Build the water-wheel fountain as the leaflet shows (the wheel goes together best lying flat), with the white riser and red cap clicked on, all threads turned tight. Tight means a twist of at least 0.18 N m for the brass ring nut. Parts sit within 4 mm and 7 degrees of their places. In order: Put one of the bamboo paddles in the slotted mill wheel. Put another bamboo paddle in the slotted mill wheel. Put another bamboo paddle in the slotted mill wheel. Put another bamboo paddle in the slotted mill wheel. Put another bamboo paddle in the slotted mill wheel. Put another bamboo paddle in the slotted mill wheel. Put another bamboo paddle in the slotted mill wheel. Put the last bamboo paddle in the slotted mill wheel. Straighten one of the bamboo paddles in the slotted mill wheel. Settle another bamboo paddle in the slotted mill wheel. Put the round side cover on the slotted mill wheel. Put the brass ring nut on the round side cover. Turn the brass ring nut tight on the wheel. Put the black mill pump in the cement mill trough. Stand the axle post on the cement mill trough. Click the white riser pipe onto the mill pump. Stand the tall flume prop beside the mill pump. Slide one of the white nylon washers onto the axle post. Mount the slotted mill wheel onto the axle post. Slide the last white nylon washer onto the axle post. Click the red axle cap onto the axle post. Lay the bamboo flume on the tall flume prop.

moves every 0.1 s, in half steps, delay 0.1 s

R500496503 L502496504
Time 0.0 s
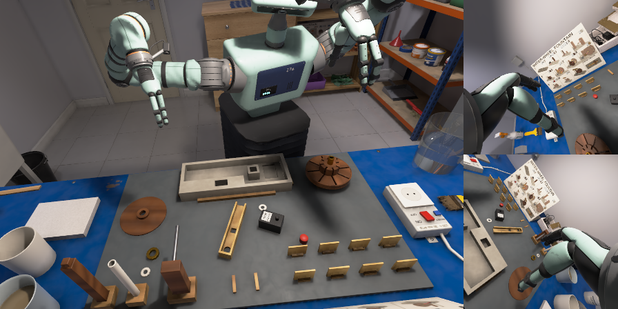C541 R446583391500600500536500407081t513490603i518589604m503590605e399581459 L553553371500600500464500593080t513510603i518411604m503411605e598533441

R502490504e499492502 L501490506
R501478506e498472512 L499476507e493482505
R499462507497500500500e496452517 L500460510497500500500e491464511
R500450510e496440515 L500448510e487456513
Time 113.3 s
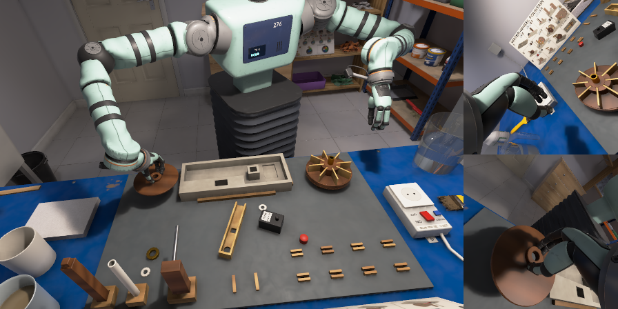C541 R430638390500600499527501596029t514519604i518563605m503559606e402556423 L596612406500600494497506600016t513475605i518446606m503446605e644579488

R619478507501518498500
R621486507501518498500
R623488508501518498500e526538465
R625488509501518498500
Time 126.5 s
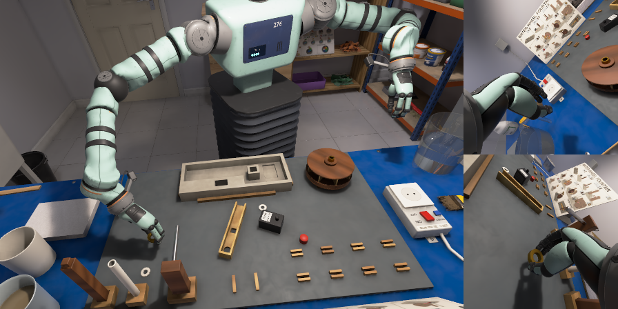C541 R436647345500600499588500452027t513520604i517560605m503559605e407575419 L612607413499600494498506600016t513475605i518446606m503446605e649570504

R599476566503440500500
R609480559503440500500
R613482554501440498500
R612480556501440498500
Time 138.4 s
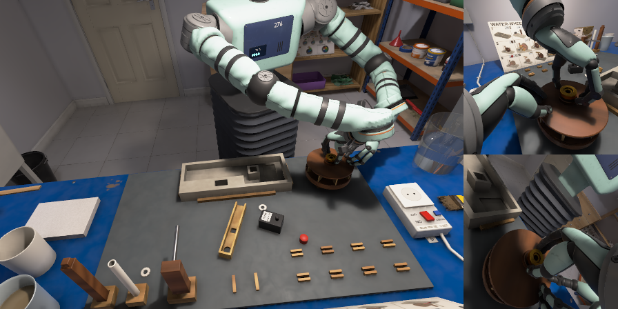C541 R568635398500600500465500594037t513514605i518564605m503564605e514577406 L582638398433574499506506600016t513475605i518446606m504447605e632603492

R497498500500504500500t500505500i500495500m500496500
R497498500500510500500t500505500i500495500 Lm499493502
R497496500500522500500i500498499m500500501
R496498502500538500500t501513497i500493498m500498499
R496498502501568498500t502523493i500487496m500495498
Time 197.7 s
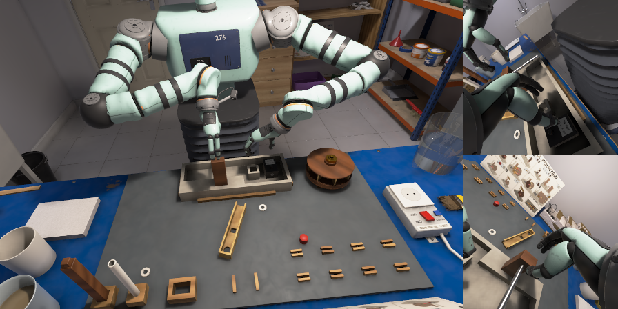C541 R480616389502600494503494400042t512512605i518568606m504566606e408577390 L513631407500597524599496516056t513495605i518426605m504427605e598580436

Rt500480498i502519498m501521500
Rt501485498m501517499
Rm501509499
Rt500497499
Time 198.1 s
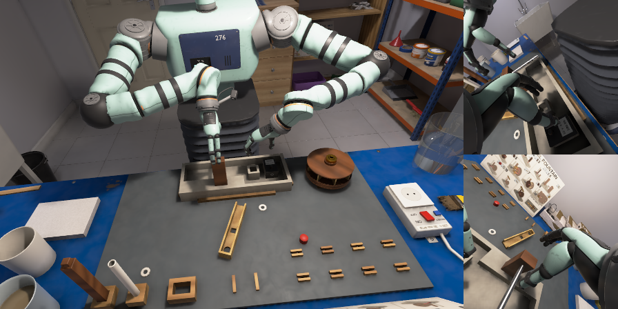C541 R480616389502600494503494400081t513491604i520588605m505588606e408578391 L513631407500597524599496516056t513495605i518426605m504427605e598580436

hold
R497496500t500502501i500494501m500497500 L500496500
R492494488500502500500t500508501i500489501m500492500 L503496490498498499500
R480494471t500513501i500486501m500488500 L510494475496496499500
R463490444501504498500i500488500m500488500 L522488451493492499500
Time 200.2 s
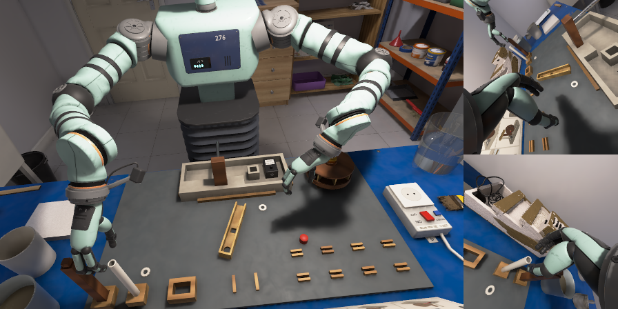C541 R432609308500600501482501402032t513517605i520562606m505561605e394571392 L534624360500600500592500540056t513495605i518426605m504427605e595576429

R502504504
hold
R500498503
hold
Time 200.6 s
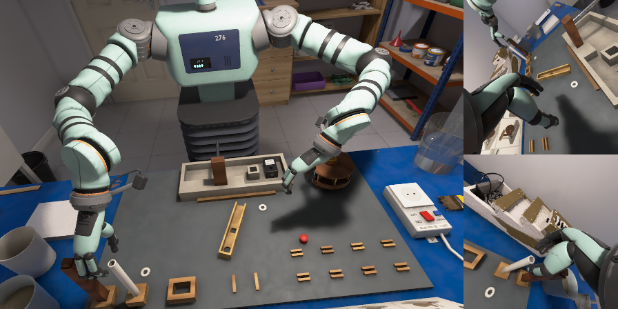C541 R432611307500600500481500402032t513517605i520562606m505561605e394573393 L534624361500600500592500540056t513495605i518426605m504427605e595576429

hold
R500510503
R499526504
R499540504
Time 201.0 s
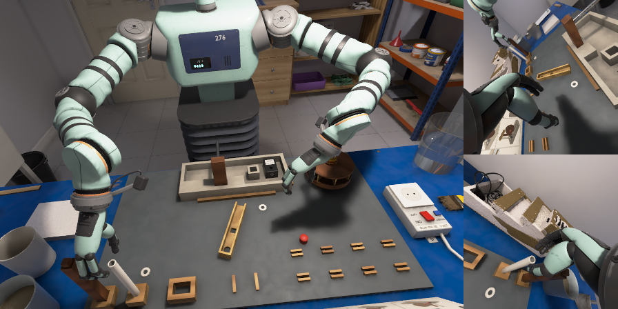C541 R432613307500600500481500402032t513517605i520562606m505561605e394573393 L534624361500600500592500540056t513495605i518426605m504427605e595576429

R500550503500498500500
R500552503
R499550504
R499542504
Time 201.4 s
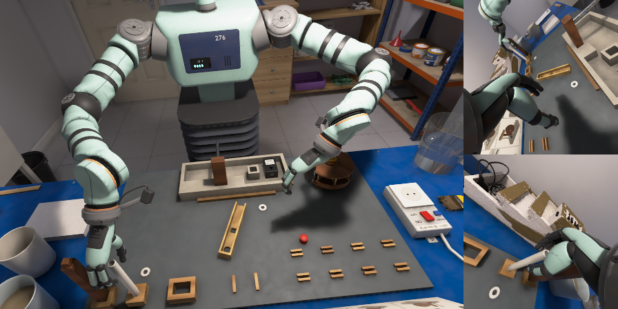C541 R432624308500600500482500402032t513517605i520562606m505561605e395578394 L534624361500600500592500540056t513495605i518426605m504427605e595576429

R499532504
R500516503
R499502502
hold
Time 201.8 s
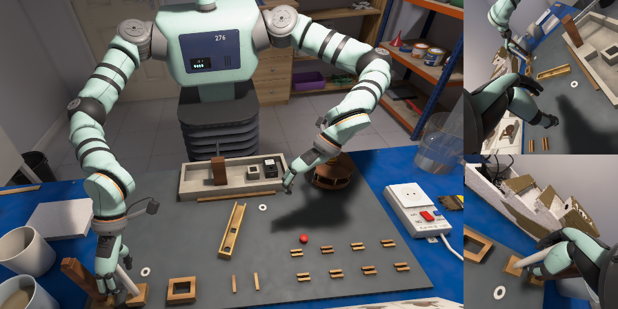C541 R432631308500600500482500402032t513517605i520562606m505561605e396582394 L534624361500600500592500540056t513495605i518426605m504427605e595576429

hold
Rt500506500i500494500m500495500
hold
Rt500506500i500493500m500495500
Rt500505500i500493500m500495500
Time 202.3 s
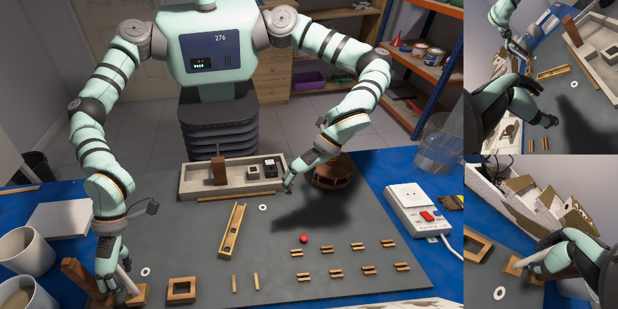C541 R432631308500600500482500402023t513522605i520557606m505557605e396582394 L534624361500600500592500540056t513495605i518426605m504427605e595576429

Rt500505500i500493500m500495500
Rt500505500i500493500m500495500
Rt500505500i500493500m500495500
Rt500500499m500494500
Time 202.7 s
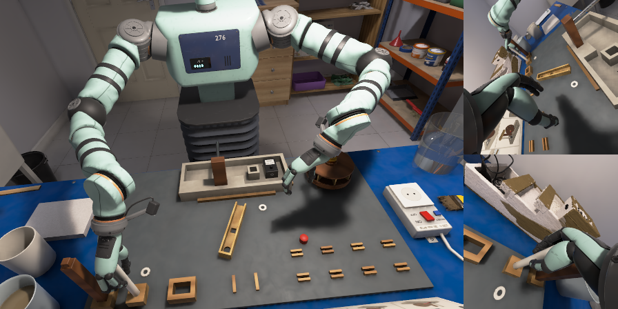C541 R432631308500600500482500402011t513526605i520549606m505551606e396582394 L534624361500600500592500540056t513495605i518426605m504427605e595576429

Rt500507498i499495498m500497499
Rt502521492i498491495m500492495
Rt504532485i497487493m499488492
Rt505533483i497486493m499485491
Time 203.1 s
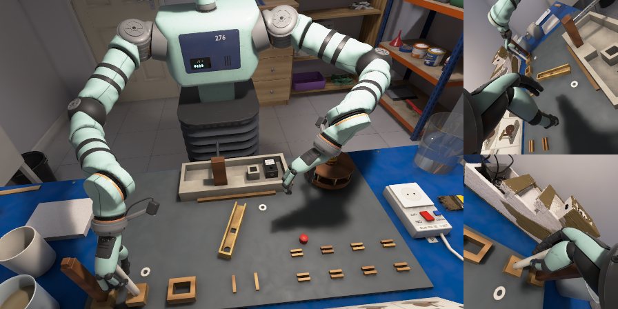C541 R432631308500600500482500402008t513527604i520546605m505549605e396582394 L534624361500600500592500540056t513495605i518426605m504427605e595576429

Rt504531484
R499496504500502500500
hold
Rm497483491
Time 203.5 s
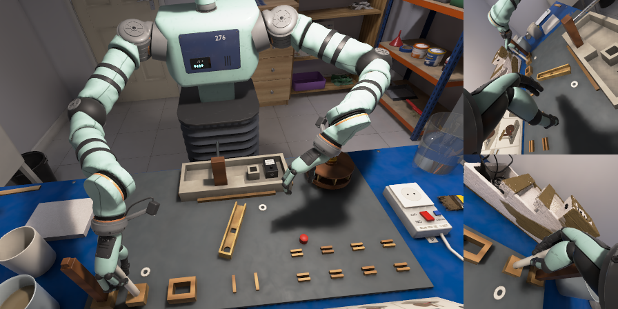C541 R432631308500600500481500402006t513529604i520545605m508551605e396582394 L534624361500600500592500540056t513495605i518426605m504427605e595576429

hold
R499496502
Rt501525486i499494498m504482490
Rt498522488i498491496
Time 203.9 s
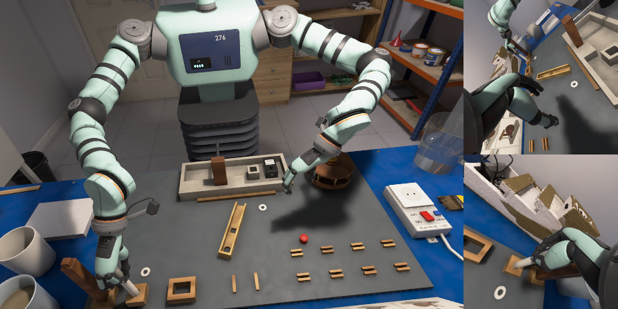C541 R432631308500600501481500402000t517536602i519540603m500549605e397582394 L534624361500600500592500540056t513495605i518426605m504427605e595576429

R499488502
R499472502498498499500t494515493i498492496m504484492
R508458512498494499500t498515493i499493497m504485492
R524452530499486502500m505487493
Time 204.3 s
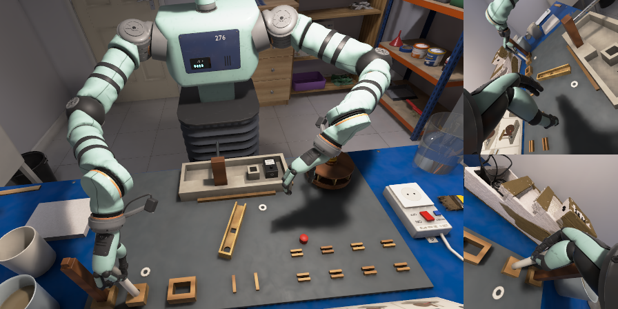C541 R432628308500600500482500402000t517536602i519540603m500549605e396581394 L534624361500600500592500540056t513495605i518426605m504427605e595576429

R546454551500476500500t498518491e475488505
R564462571500468500500t499522488i498494496m499482491e475492508
R575470582500462500500t501525486i498493496m497480490e480498509
R578472585501460498500t502526485i497492495
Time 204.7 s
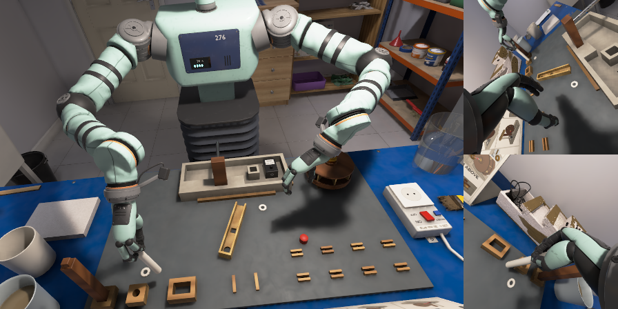C541 R444619320500600499502499400000t515535603i519538603m507553606e390579396 L534624361500600500592500540056t513495605i518426605m504427605e595576429

R578476585503460500500t502527485i496492496m496480490
R578478585503458500500t503521488m497487493
R579482586503458500500t503519489m497488494
R579488586503460500500m499488494
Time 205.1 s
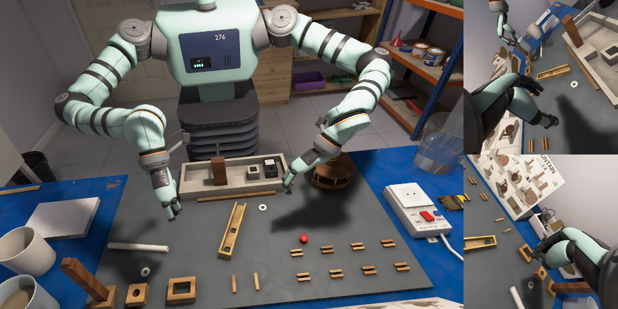C541 R461614338500600499532499405000t513546598i520537602m503542602e388579397 L534624361500600500592500540056t513495605i518426605m504427605e595576429

R579492586501460498500t503510494i496493497m501495498
R580496589501458498500
R580498589503458500500
R579496586503460500500t503504498i497494497m500499500
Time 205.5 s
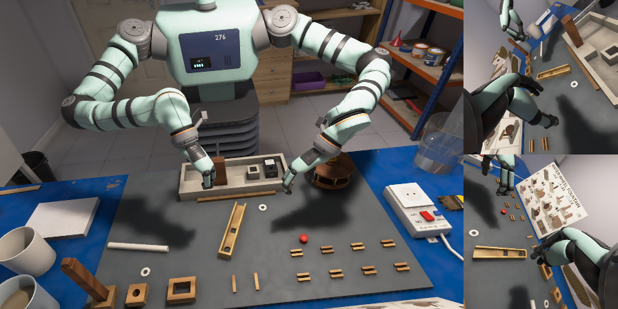C541 R478613357500600499560499420000t513553595i519536602m504535599e392580396 L534624361500600500592500540056t513495605i518426605m504427605e595576429

R579494586501460498500t501498502i498497498m501502502
R554494560500472500500t501492506i500500499m501506504
R519496524t500485509i502503501m501508505
R501498506501498498500t498484509i502503501m501509505
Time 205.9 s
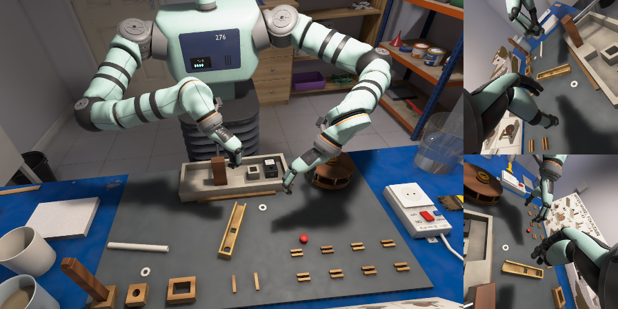C541 R492613371500600499576500435000t514552596i519537603m504535600e401582393 L534624361500600500592500540056t513495605i518426605m504427605e595576429

Rt497485508i502502500m501508504
Rt497487506m500506503
Rt497490504i501502500
Rt496482504i503511502m500508503
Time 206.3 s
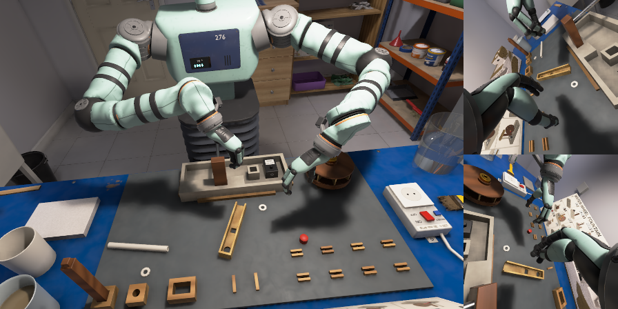C541 R492613371500600500577500436000t514548602i522540603m504538601e401582393 L534624361500600500592500540056t513495605i518426605m504427605e595576429

Rt495465506i502531504m501526507
Rt493449502i502540502m500543506
Rt496458499i497533499m499542501
Rt501473496i497520497m498525498
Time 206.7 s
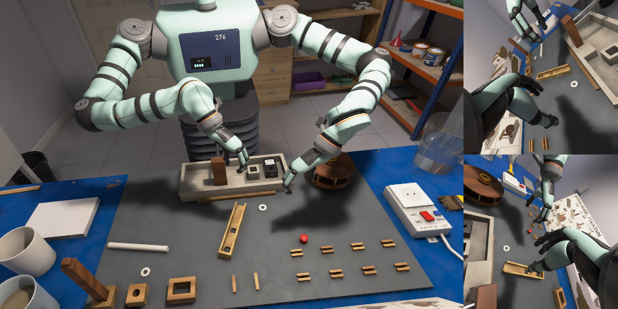C541 R492613371500600500577500436048t509511607i525573607m505570609e401582393 L534624361500600500592500540056t513495605i518426605m504427605e595576429

Rt503484497i496509498m499512497
Ri497504499m500506498
Ri497501500m500504499
Rt501499500m500502500
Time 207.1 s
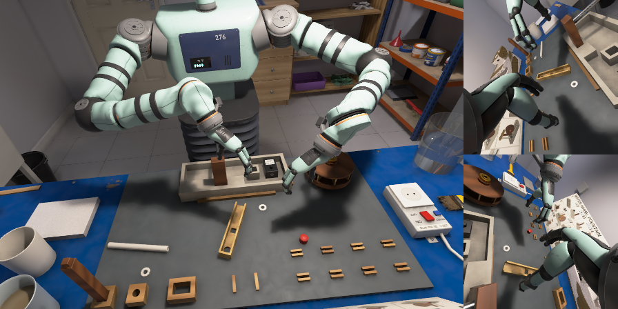C541 R492613371500600500577500436081t511490603i520587604m503589605e401582393 L534624361500600500592500540056t513495605i518426605m504427605e595576429

R493498499500502500500t501510502i499490501m500494500 L498494506
R481504495500506500500t501516502i499485501m500488500 L497486516
R459512487500514500500t501515501i499486501m500488500 L496474533
R432520475500524500500t501511500i499488500m500488500 L494460552
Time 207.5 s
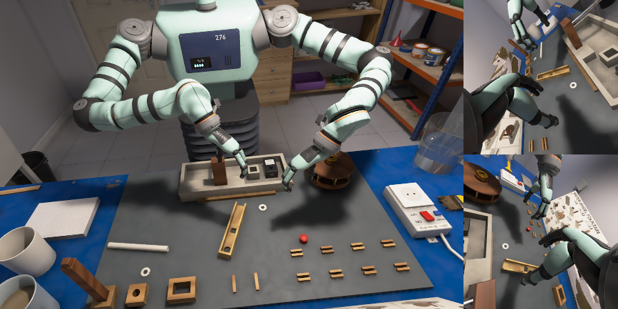C541 R490614370500600500575500433065t512501605i518575605m503581605e400582394 L534622363500600500592500540056t513495605i518426605m504427605e596575430

R413528467500532500500t500509499i500488500m500488500 L493450565
R401532463500536500500t500512500i500489500m500488500 L494446570
R398534460500538500500t500512500i500495500m500488500 L493452562
R397534459499538502500t500501500i500498500m500498500 L496466543
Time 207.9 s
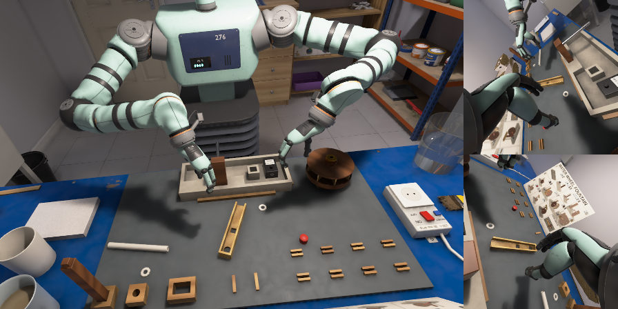C541 R470621362501600500556500417038t513514605i518561606m503566605e387584399 L533612376500600499591500540056t513495605i518426605m504427605e602568438

R398534457499538502500t501510498i500490498m500497499 L498480524
R398536457500538500500t500502500i500498500m500496500
R397536459500538500500t500507499i500496499m500497500 L499496502502502501500
R397534459499538502500t501517495i500490497m500493498 L499498502
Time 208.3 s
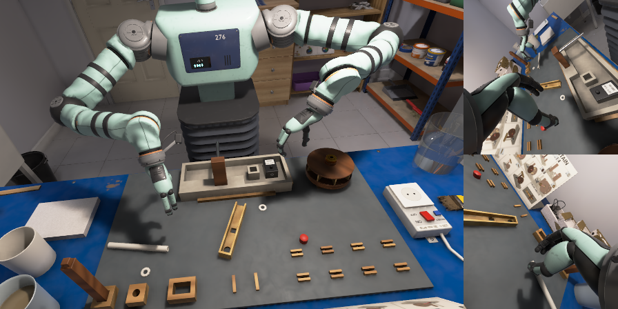C541 R450628354501600501533500406025t513521604i518555605m504562605e375586408 L533609381500600500591500540056t513495605i518426605m504427605e604564442

R397534459499538502500t500499500i500501500m500500501 L497498503500500500500
R398534460499538502500i500506502m500499501
R408536463499536502500i500508502 L500496503
R429542473500528500500
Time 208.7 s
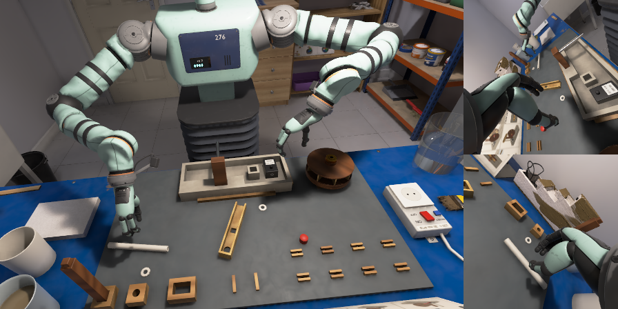C541 R425638343500600500501500400023t513523604i518557605m503559605e368587414 L533609381500600500592500540056t513495605i518426605m504427605e604564441

R454544483500518500500
R481538492
R497526500
R503510503
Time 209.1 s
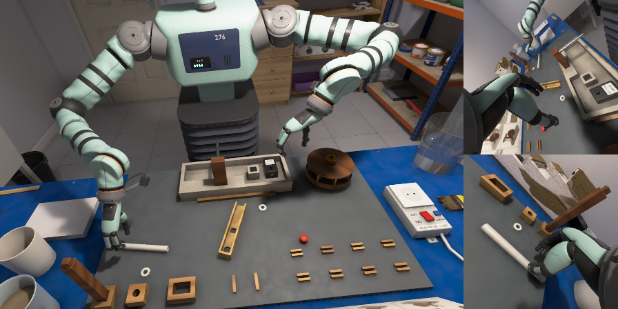C541 R417647339501600501490501401026t513520604i518559605m504558605e368590416 L533609381500600500592500540056t513495605i518426605m504427605e604564442

R502500501
hold
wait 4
R503496503
hold
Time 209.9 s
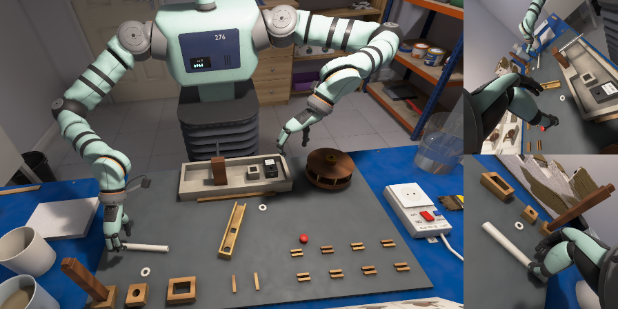C541 R417648339500600501490501400026t513520604i518559605m504558605e368591417 L533609381500600500592500540056t513495605i518426605m504427605e604564441

hold
hold
R500508503499500502500
R500520503499502502500
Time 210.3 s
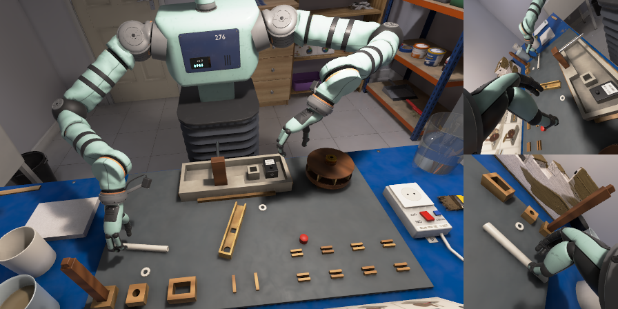C541 R417648339500600500490500400026t513520604i518559605m504558605e368591416 L533609381500600500592500540056t513495605i518426605m504427605e604564441

R500524503499502502500
R500526503
R500524503499500502500
R500518503
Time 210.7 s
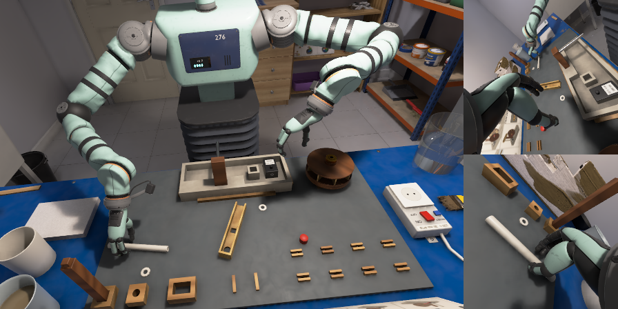C541 R417654340499600500489500401026t513520604i518559605m504558605e370594417 L533609381500600500592500540056t513495605i518426605m504427605e604564441

R500508503
hold
hold
R499496502500502500500t500504501i500495500m500495500
hold
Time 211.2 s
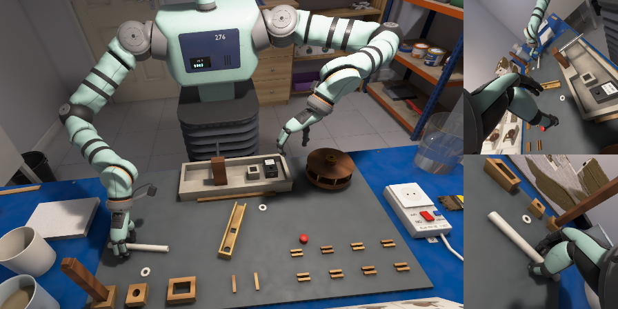C541 R417656340499600500489499401026t513520604i518559605m504558605e371596417 L533609381500600500592500540056t513495605i518426605m504427605e604564441

Rt500505500i500494500m500494500
Rt500506500i500494500m500494500
Rt500506500i500494500m500494500
Rt500503500i500494500m500499500
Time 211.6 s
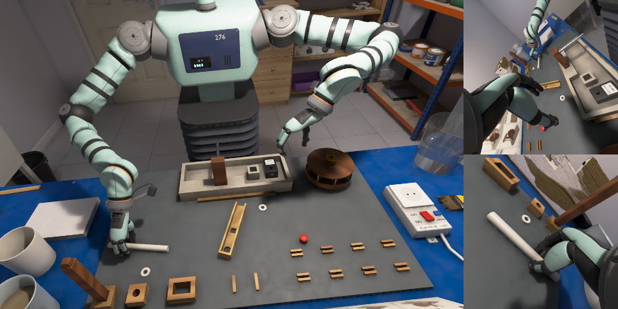C541 R417656340499600500488500401015t513525605i518552606m504552606e371596417 L533609381500600500592500540056t513495605i518426605m504427605e604564441

Rt500507498i500496499m500497499
R499496502500498500500t502520492i499489495m500493496
R499486502t503531486i499482491m500489495
R499470502t504533483i499479489m501488494
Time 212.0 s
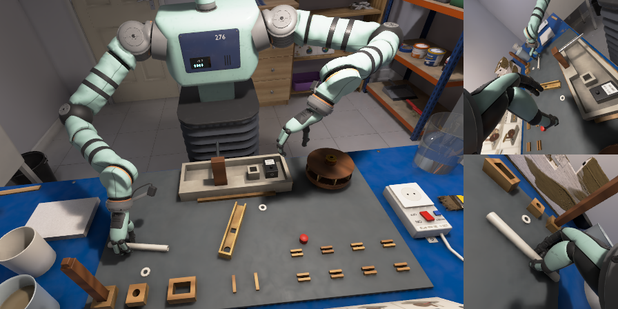C541 R417656340499600500489500401011t513526605i518549606m503550606e371596417 L533609381500600500592500540056t513495605i518426605m504427605e604564441

R500454503e491476492
R500442503m501488494e488470490
R500432503
R502426501
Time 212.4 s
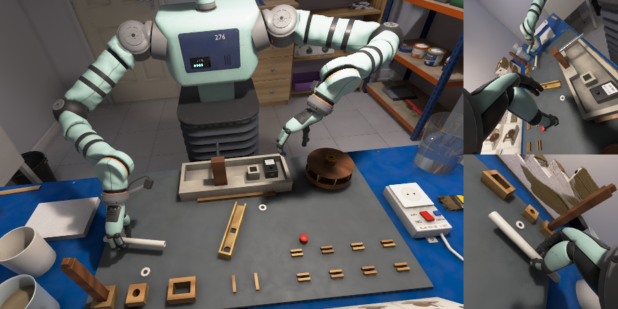C541 R417647340499600500489499401009t513528604i516549605m504550605e368591416 L533609381500600500592500540056t513495605i518426605m504427605e604564442

R500414500
R499400502
R500400503
R500410503
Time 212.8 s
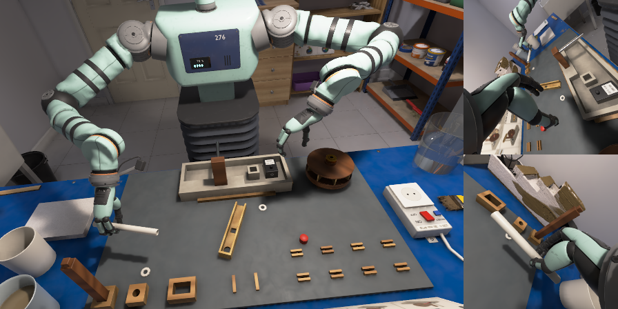C541 R417629340499600499489499401009t513528604i516549605m504549605e365583414 L533609381500600500592500540056t513495605i518426605m504427605e604564441

R499432502
R499456502
R502478501
hold
